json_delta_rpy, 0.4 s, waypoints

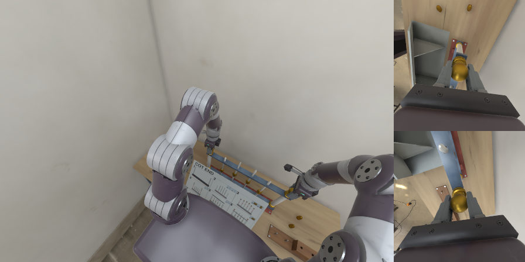R 432 -231 276, 0 0 -100, 99 -11 0, 36. L 435 218 276, 0 -1 -100, 100 9 0, 35. Base. Camera 10 41 969, 55 36 -76, 55 -84 0

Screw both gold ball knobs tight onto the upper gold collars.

{"right": {"position": {"x": -1.1, "y": 1.7, "z": 0.0}, "rotation": {"roll": -0.2, "pitch": 0.1, "yaw": -53.1}, "grip": 0.00}, "left": {"position": {"x": -1.1, "y": 1.7, "z": 0.0}, "rotation": {"roll": 0.6, "pitch": -0.1, "yaw": -53.2}, "grip": 0.00}, "base": {"forward": 0.9, "left": 0.4, "turn_left": 0.0}}
